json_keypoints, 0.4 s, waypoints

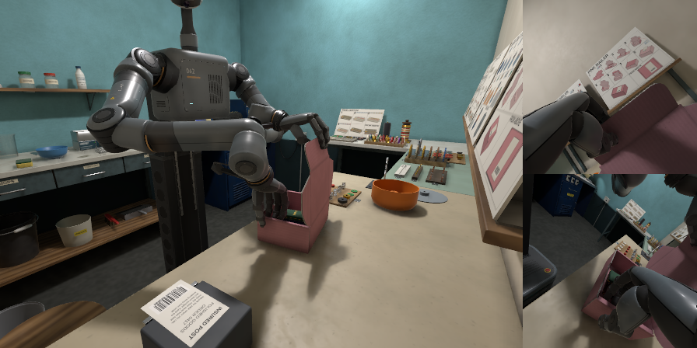R 552 -188 898, 0 1 -100, -11 99 1, 27, tips 17 25 124, 25 68 124, 6 68 125, -14 68 121. L 618 -25 1074, 66 7 -75, -74 -8 -67, 0, tips 17 -38 123, 24 -52 124, 6 -50 125, -13 -51 121. Base. Camera 902 -670 1204, -58 76 -30, 80 61 -1
{"right": {"points": [551.5, -189.0, 1017.8, 554.2, -211.0, 897.6, 549.3, -164.8, 898.0], "thumb": [16.9, 25.2, 123.8], "index": [25.4, 68.1, 124.4], "middle": [5.6, 68.3, 125.0], "ring": [-14.5, 68.1, 121.2]}, "left": {"points": [538.0, -32.7, 1163.6, 610.2, -25.5, 1067.5, 625.0, -23.9, 1080.8], "thumb": [16.7, -37.6, 122.5], "index": [23.9, -51.8, 124.1], "middle": [5.6, -50.5, 124.7], "ring": [-12.9, -51.0, 120.9]}, "base": [0.0, 0.0, 0.000]}

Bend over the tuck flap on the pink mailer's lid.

{"right": {"points": [551.9, -189.0, 1017.4, 554.6, -211.0, 897.2, 549.7, -164.9, 897.6], "thumb": [16.9, 25.0, 123.8], "index": [25.4, 67.6, 124.5], "middle": [5.6, 67.4, 124.4], "ring": [-14.8, 68.5, 121.1]}, "left": {"points": [505.2, -36.4, 1125.4, 602.2, -26.7, 1054.8, 612.5, -25.6, 1071.9], "thumb": [21.1, -67.7, 107.4], "index": [22.9, -34.3, 115.6], "middle": [5.6, -38.9, 118.5], "ring": [-12.9, -45.2, 118.3]}}
